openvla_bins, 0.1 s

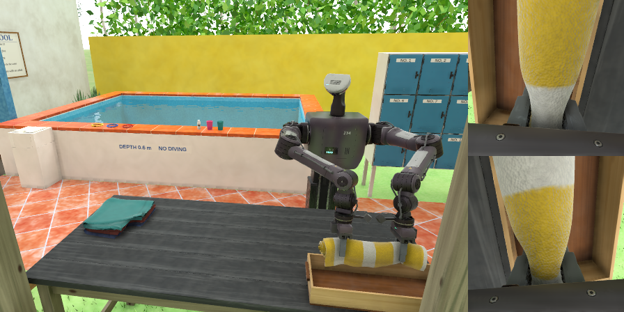R 417 370 1216, -1 99 15, -13 14 -98, 28. L 631 379 1190, -2 99 14, 13 -14 98, 30. Base. Camera 898, -1 -94 -34

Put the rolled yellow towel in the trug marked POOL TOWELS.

128 131 122 128 129 129 59 129 131 121 128 128 128 62 128 128 128
